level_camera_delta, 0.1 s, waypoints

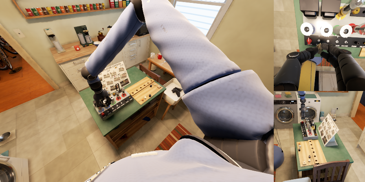R -270 688 435, 1 100 0, 77 -1 64, 5, tips 0 -14 176, 15 13 178, -15 14 178. Base. Head -17 49. Camera 1716, 1 76 65, 100 -1 0

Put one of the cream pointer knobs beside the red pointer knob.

R500565499500499501495t500522489i500481491m500482492 B500500500 E501500
